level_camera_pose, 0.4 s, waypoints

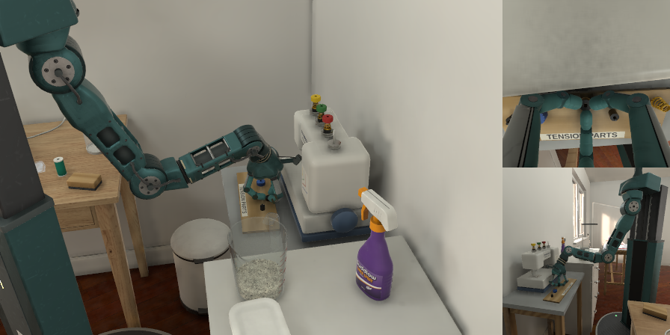R 5 896 1249, 7 100 1, -48 4 -88, 14, tips 0 -16 136, 12 7 136, -14 8 136. Base. Camera 909, -3 53 85, 100 5 0
R501724562507600501452504412014t500500500i500500500m500500500 B500500500

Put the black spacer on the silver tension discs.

R501720562507600501452504412000t500506496i494496496m507495494
